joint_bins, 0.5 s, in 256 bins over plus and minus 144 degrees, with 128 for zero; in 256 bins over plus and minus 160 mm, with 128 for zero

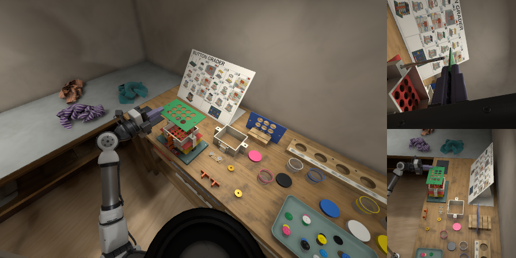R joints -103 37 62 116 74 60 -44, 688 224 198, 83 -55 0, 0 0 100, 3. Torso joints 602. Base. Head 10 47. Camera 249 14 593, 67 11 -73, 17 -99 0

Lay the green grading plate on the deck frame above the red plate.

129 128 127 126 127 128 130 0 128 128 128 128 128 128
